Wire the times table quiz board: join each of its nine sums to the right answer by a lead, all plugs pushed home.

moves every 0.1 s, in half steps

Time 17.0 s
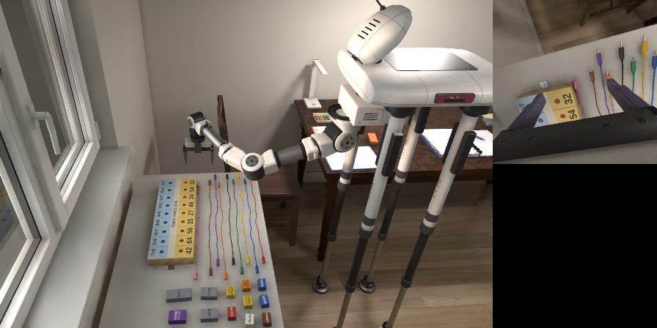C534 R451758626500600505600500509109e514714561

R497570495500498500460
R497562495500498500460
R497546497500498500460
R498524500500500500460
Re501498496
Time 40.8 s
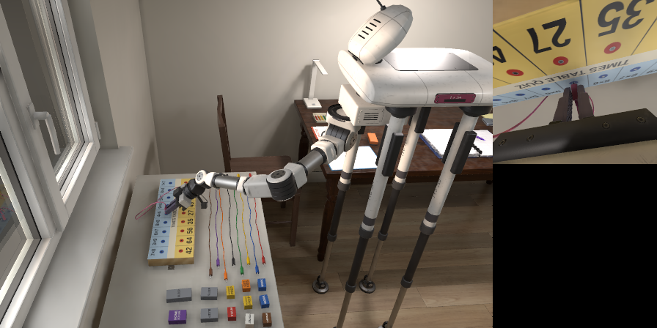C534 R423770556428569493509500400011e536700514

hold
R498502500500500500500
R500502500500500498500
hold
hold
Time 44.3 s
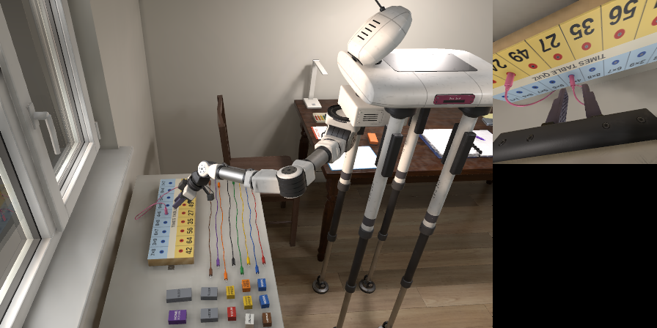C534 R435757552442581503493499400026e543690506

R556450459493548449500
R552460450489550448500
R551470446485550449500
R548478439480550451500
R548486431476548454500
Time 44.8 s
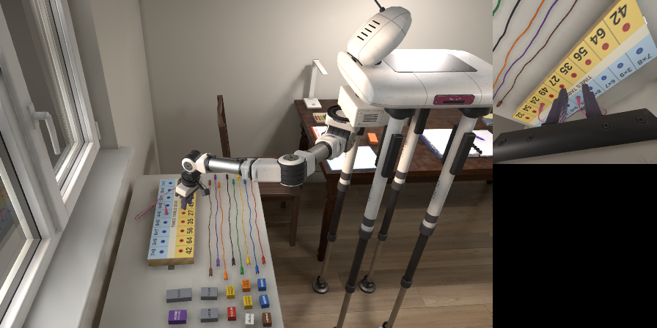C534 R449749539486599507451500413026e543679507

R548492425471548455500
R548500421466548458500e471476528
R547506416464548461500e476474525
R547512410459548464500
R548522406456548468500
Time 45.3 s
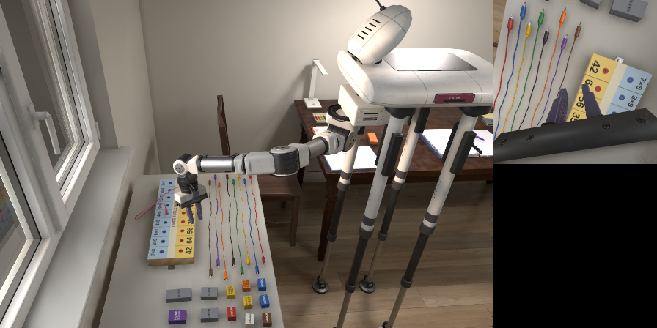C534 R461750517518595475419500441026e537674513

R546528406455548472500
R544540403452548475500e504490499
R542552403451548481500e505492497
R538568410452548485500e506508493
R534580420455544490500e513546480
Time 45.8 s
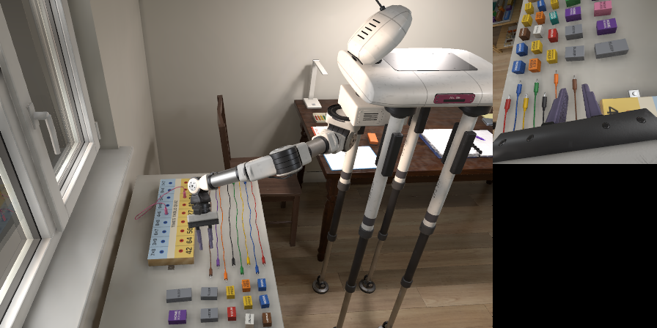C534 R472763493514572431402500480026e537673512

R522580446466532495500e515574477
R512570472480518498500e512572484
R504540491e501542496
Re500516498
hold
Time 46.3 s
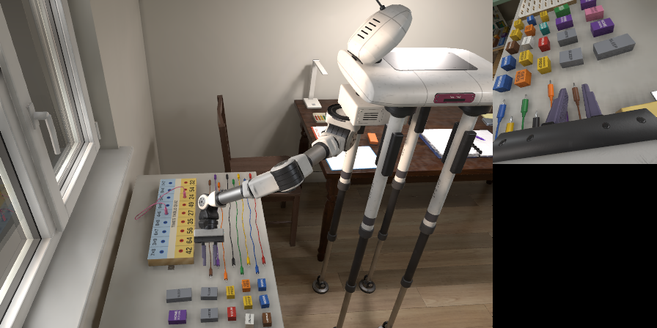C534 R475775487507562422400501492026e540686509

hold
R501512496500500500492
R504524491498498500500
R504528491500496500500
R503524495e502526498
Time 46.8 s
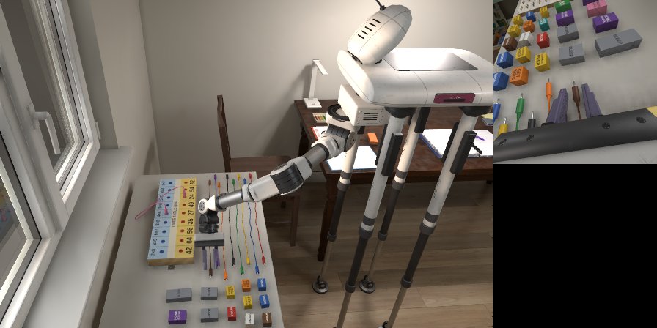C534 R476779486508562422401501490023e539689509

R503522497e507528495
R500516498e505528497
R500508498
hold
hold
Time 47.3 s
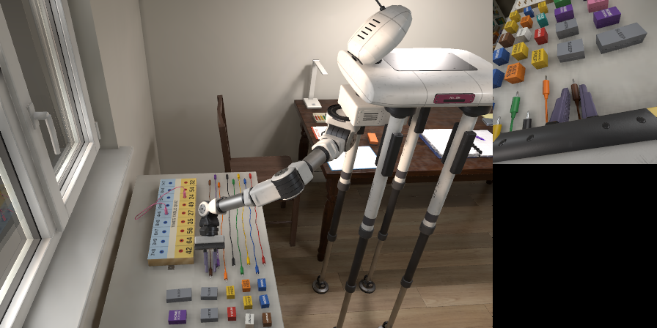C534 R476782486508562422401500490018e541694509

R500502500500500500482
hold
hold
hold
hold
hold
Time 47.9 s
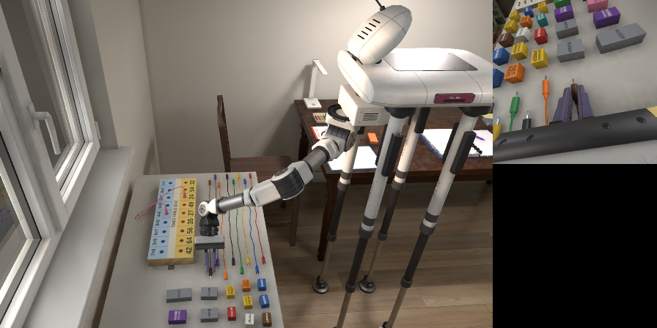C534 R476782486508562422401500490011e541694509

R497472503502496500500
R492440508508492502500
R479416520521478505500
R470414534536464506500
R460422542543456510500
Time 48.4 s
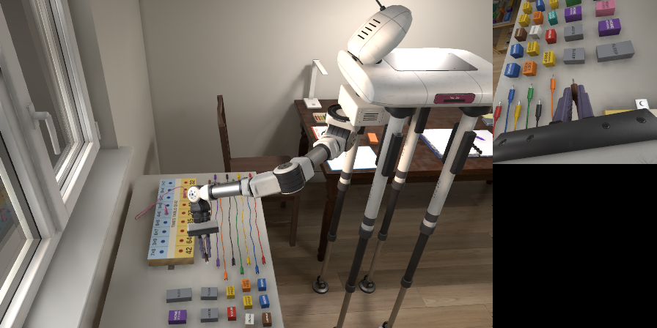C534 R471765491519575437404500471011e541687508

R457438546542454513500e480488514
R459452546541454519500e483496513
R459458546540454523500e490500508
R461466547539454527500e500502498
R461474547537456529500
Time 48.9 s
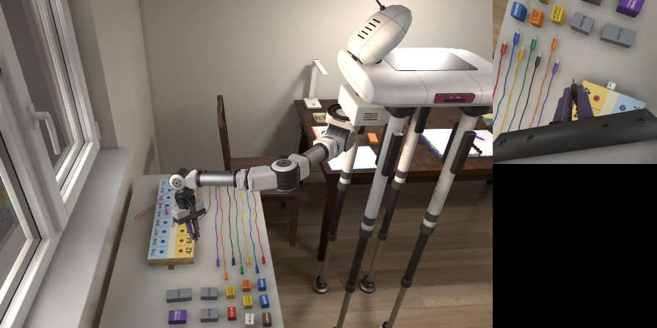C534 R460754503519596478424500434011e538686511

R463480545534456532500
R465486546531454534500
R467492546529454537500
R467496546526454541500
R471502547523454542500e555530463
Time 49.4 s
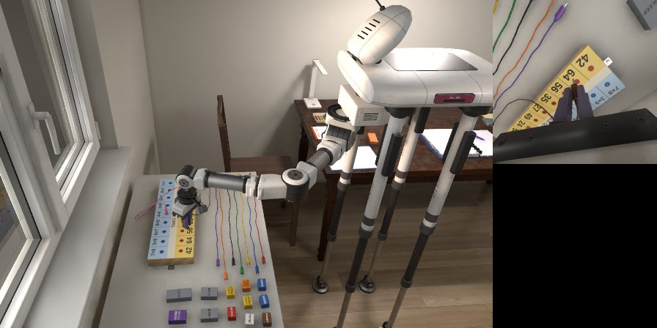C534 R451751515489599505458499409011e546692505

R473508547519454543500
R475516548515456544500
R477524548510456545500
R479534547508456547500
R484544544505460542500
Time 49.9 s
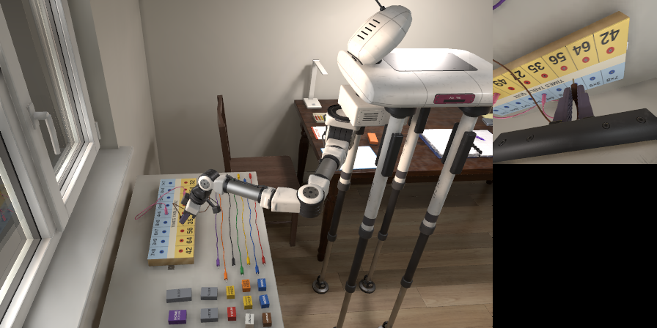C534 R445757527448586501497499400011e559704498

R489550532503472531500
R493548521500482518500
R498532508500492508500
R500512502
R500502498500500500500
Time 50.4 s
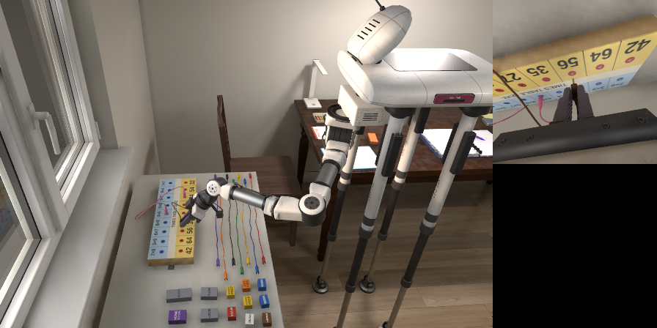C534 R444765530439579495508500400011e563715500

R500500500
hold
hold
hold
R502504500500500502500
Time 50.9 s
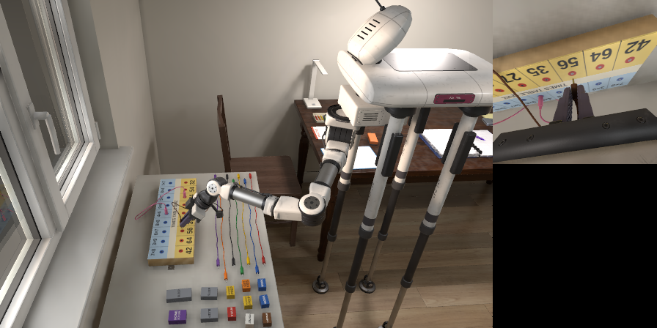C534 R444765530439579495509500400011e563715500

R502508500499500504500e509504498
R502512500499500506500e511506498
R502512500
R502512500
R500510500
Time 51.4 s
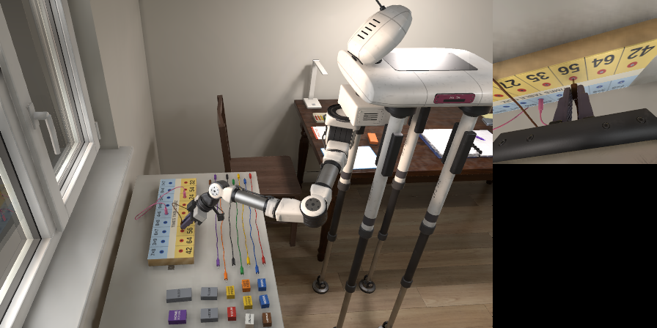C534 R444768530436577494509500400011e564717500

R500510500
R500512500
R502514500
R502518500
R502520500
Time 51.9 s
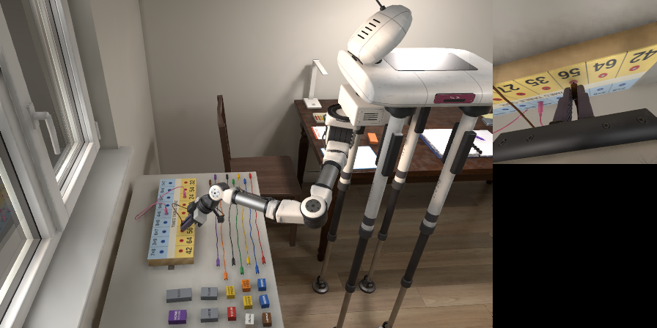C534 R444770530436576494509499400011e565718500

R502518500
R502522500
R502524500
R502520500
R502506500
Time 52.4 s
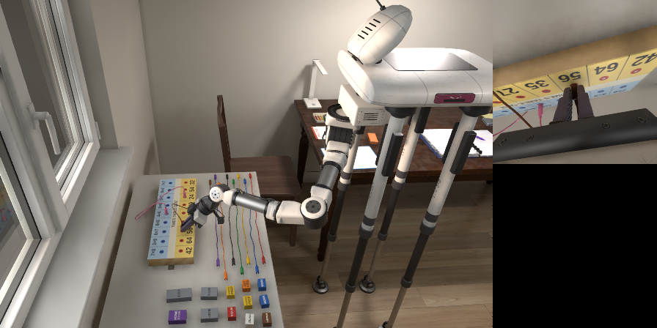C534 R444772530435576494508499400011e565720501

R502502500
R502500500
hold
hold
R502498500500500498515
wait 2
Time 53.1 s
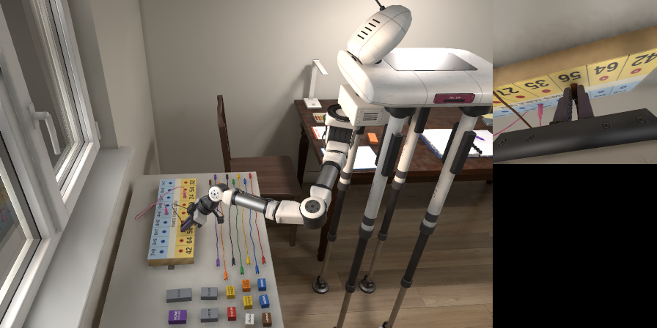C534 R444771530436577494509500400017e565719501

hold
hold
hold
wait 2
R518474502
R539446509500496498500e523474480
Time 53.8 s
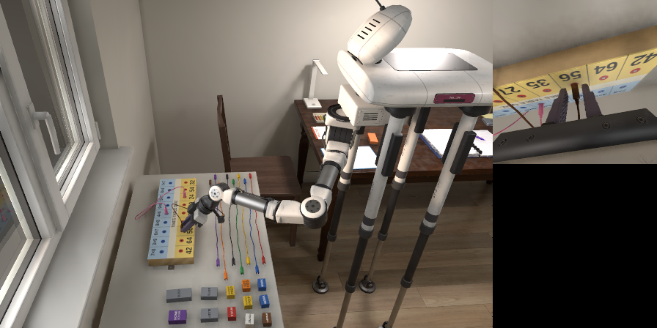C534 R445770531437577494508500400026e565718500

R551428520504482482500e495452485
R551428536506466464500e453440500
R544440551510456455500e422444519
R537452562515452452500e410456535
R531464571519452453500e408468547
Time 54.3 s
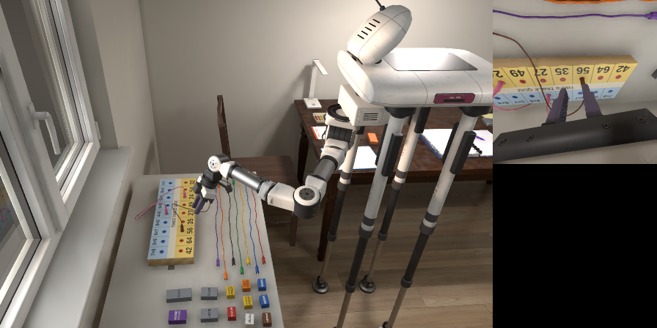C534 R457753541464592486537501407026e555706501

R527472580523452454500e415480553
R522480587526452457500e421496558
R518486594530452459500e434508557
R517496600533452462500e447518554
R513502605536452465500e457506544
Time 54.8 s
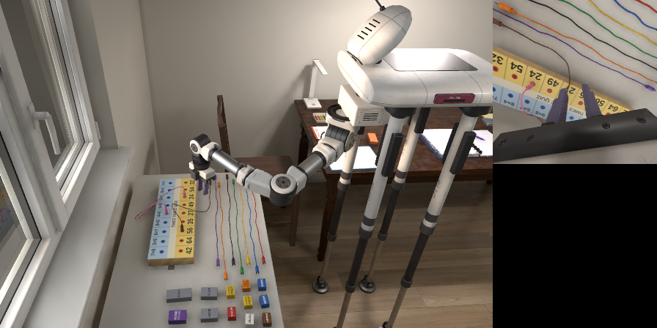C534 R463748564503600504573501432026e536705515

R513508609540452468500e471518537
R510512613541452472500e484542533
R506524618544452477500e497566530
R503532624547452482500e511586531
R503542624548452486500e527608535
